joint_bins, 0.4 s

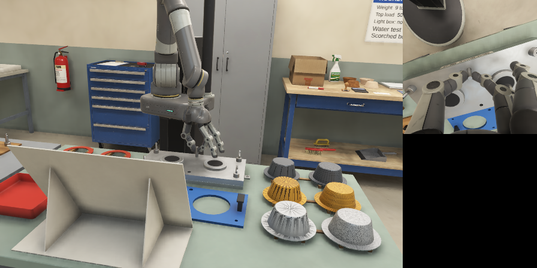R joints -32 16 21 136 -15 31 -38, 288 303 77, -1 7 -100, 4 100 7, 6, tips 0 -16 175, 30 96 176, 0 13 178, -30 96 176. Torso joints 780. Base. Camera 1376 878 549, -84 -43 -32, -47 88 4

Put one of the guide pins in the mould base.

122 130 122 128 131 125 127 0 128 128 128 128 128 128 128 128 128 128 128 128 128 128 128 128
